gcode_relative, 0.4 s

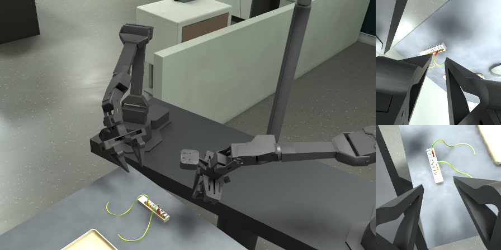R 324 -263 971, 21 59 -78, 96 -26 7, 48. L 322 -45 982, 7 -49 -87, 85 49 -21, 21. Camera 1026 316 1746, -72 -41 -56, -53 85 6

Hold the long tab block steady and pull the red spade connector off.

T1 G91 G1 X7.6 Y27.8 Z-37.1 A-2.9 B0.3 C5.3 S48.0
T2 G91 G1 X9.7 Y-18.7 Z-26.9 A5.5 B-7.6 C-18.0 S17.0
